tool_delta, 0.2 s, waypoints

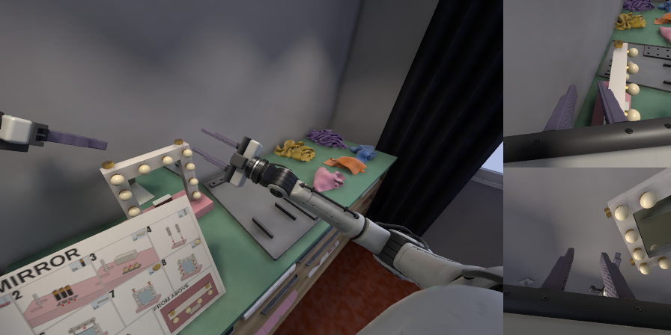R -143 212 467, -86 -24 45, -45 77 -44, 50. L -442 213 452, 36 58 73, 91 -3 -42, 40. Base. Head -30 33. Camera 567, 0 55 84, 100 0 0

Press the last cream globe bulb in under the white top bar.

R485488499499501501500 L478484459501504501510 B500500500
